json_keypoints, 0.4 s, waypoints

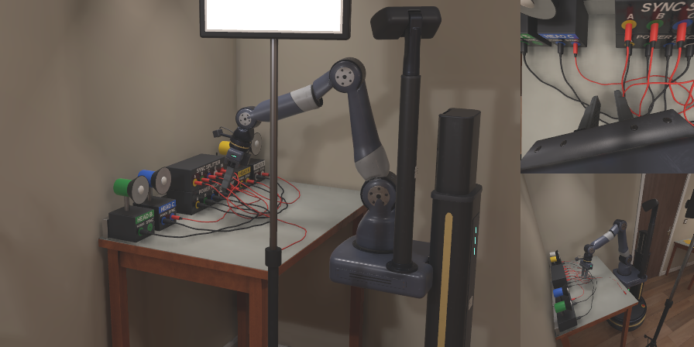R 539 108 930, 31 12 -94, 33 -94 -1, 28. Base. Camera -654 2156 1563, 45 -86 -25, -89 -46 0
{"arm": {"points": [502.0, 93.9, 1043.8, 530.8, 131.1, 930.7, 546.9, 85.5, 930.2]}, "base": [0.0, 0.0, 0.000]}

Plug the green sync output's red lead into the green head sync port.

{"arm": {"points": [413.5, 147.1, 1029.6, 424.6, 195.2, 917.6, 458.7, 160.8, 916.6]}, "base": [0.2, 0.0, 0.000]}
